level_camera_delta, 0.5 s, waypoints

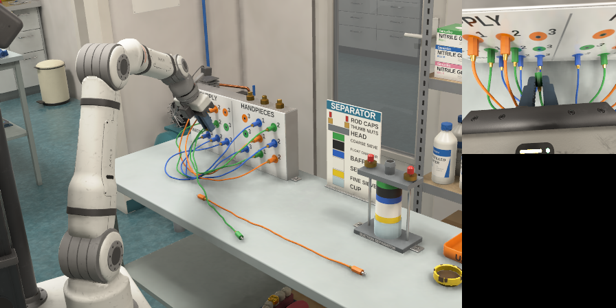R -103 599 1730, 36 87 34, 69 -1 -72, 11. Base. Camera 722, -2 37 93, 100 6 0

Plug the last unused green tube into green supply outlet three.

R504512503501506500489 B499500500
